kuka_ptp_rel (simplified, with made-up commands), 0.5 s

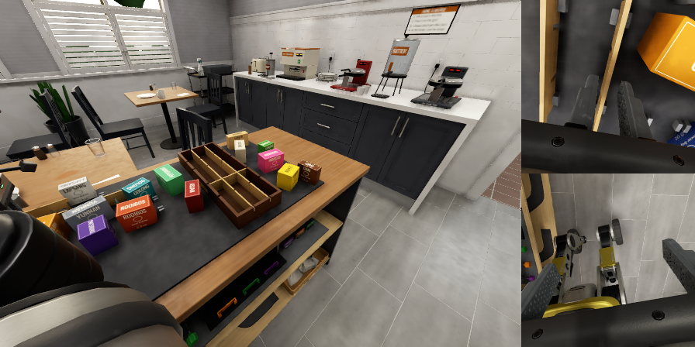R joints 118 55 -88 130 -61 98 -102, 291 -178 266, 0 0 -100, 0 -100 0, 110. L joints 96 114 -105 40 95 -82 -89, 8 783 73, 0 0 -100, -25 -97 0, 22. Torso joints 442. Base. Head 35 35. Camera 112 51 471, 66 47 -58, 58 -81 0

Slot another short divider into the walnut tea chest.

R: PTP_REL {A1 0.00, A2 -0.10, A3 0.00, A4 -0.03, A5 0.01, A6 -0.01, A7 0.06}
L: PTP_REL {A1 5.10, A2 -0.93, A3 -7.38, A4 -2.40, A5 1.31, A6 2.81, A7 -1.17}
